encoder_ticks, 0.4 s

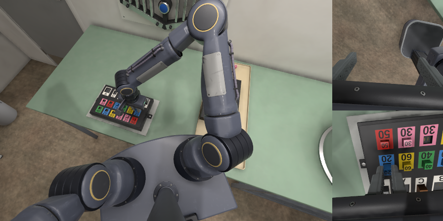R joints -10 60 36 108 -63 55 -58, 357 45 80, 0 0 -100, 55 83 0, 13. L joints -7 -30 -32 106 -34 92 -20, 172 461 356, 0 0 -100, 10 -99 0, 110. Torso joints 574. Base. Head -15 66. Camera 29 -14 744, 39 -11 -91, -26 -97 0
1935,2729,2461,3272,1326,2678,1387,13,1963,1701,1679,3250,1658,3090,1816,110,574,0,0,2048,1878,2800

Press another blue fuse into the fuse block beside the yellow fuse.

1936,2740,2450,3272,1313,2666,1391,0,1963,1701,1679,3250,1658,3090,1816,110,574,0,0,2048,1879,2800
